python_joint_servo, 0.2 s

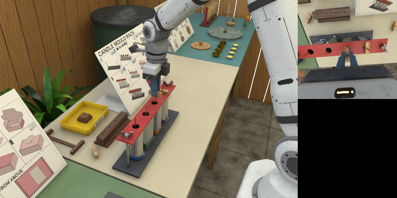R joints 22 27 105 0 48 -28, 534 -192 191, -1 0 -100, 11 -99 0, 14. Torso joints 545. Base. Camera 150 509 686, 42 -72 -55, -86 -51 1
arm.servo_j([0.385, 0.467, 1.840, -0.002, 0.840, -0.489])
arm.gripper.move(0.014)
torso.move(0.545)
base.move(0.000, 0.000, 0.000)

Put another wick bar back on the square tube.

arm.servo_j([0.382, 0.503, 1.846, -0.002, 0.799, -0.486])
arm.gripper.move(0.000)
